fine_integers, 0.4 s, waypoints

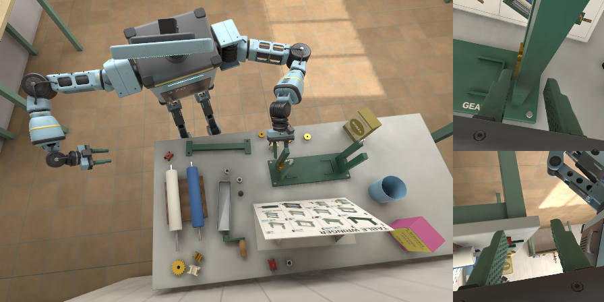R 279 -485 935, -5 77 -64, -100 -7 0, 49. L 610 291 1003, 74 -21 -64, -28 -96 0, 36. Base. Camera 867 -54 1962, -36 12 -93, 36 93 -2
27927,-48539,93545,-17669,16473,8212,4874,60970,29122,100285,27162,-3826,12758,3644,0,0,0

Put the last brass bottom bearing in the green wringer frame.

27929,-48514,93561,-17671,16475,8209,4874,55370,30159,103633,30282,-8342,8699,3644,1,8,0
